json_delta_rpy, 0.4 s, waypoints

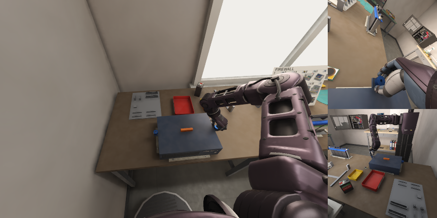R 417 -395 100, 0 -1 -100, -63 -78 1, 22, tips 11 21 104, 21 56 106, 5 55 105, -8 35 48, -18 34 43. Base. Head -12 48. Camera 128 -20 656, 65 -14 -74, -21 -98 0

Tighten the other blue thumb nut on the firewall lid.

{"arm": {"position": {"x": -0.4, "y": 0.5, "z": -0.6}, "rotation": {"roll": 0.4, "pitch": 0.0, "yaw": 50.8}, "grip": 0.36, "thumb": {"thumb_x": 1.0, "thumb_y": -3.0, "thumb_z": -0.1}, "index": {"index_x": -0.1, "index_y": 5.5, "index_z": 0.0}, "middle": {"middle_x": 0.0, "middle_y": 3.9, "middle_z": -0.2}, "ring": {"ring_x": -1.0, "ring_y": -1.1, "ring_z": 3.1}, "little": {"little_x": 1.0, "little_y": -2.0, "little_z": 2.0}}}
